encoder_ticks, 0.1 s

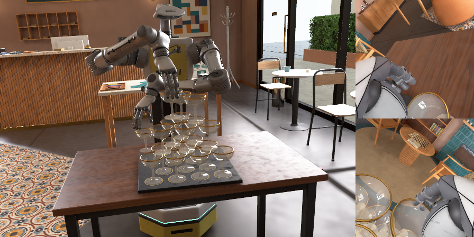R joints 80 38 -48 78 -123 84 -138, 736 -55 366, 0 0 -100, 99 13 0, 81, tips 11 7 135, 25 104 137, 7 104 136, -12 103 131. L joints 71 13 -92 125 26 -85 89, 393 -179 149, 0 0 -100, -76 65 -1, 103, tips 9 9 133, 25 -111 135, 6 -111 135, -11 -111 131. Torso joints 702. Base. Camera 1973 -175 609, -96 11 -27, 13 99 -6
2961,2483,1505,2938,644,3006,478,81,11,7,135,25,104,137,7,104,136,-12,103,131,2859,2202,1002,3467,2345,1082,3065,103,9,9,133,25,-111,135,6,-111,135,-11,-111,131,702,0,0,2048

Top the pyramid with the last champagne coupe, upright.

2952,2490,1500,2961,628,2997,492,66,9,42,130,23,84,139,6,92,135,-12,103,131,2849,2203,992,3460,2332,1090,3064,104,9,8,133,25,-111,135,6,-111,135,-11,-111,131,702,0,0,2048
